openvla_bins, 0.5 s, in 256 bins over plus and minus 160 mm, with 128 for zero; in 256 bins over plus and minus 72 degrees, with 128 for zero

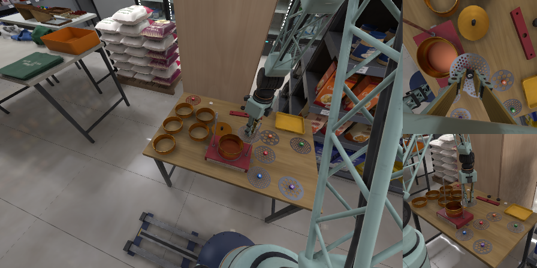R 285 -18 878, 2 62 79, 76 -52 39, 24. Base. Camera 854, 0 -62 -79

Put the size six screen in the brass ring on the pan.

58 156 107 128 128 128 32 128 128 128
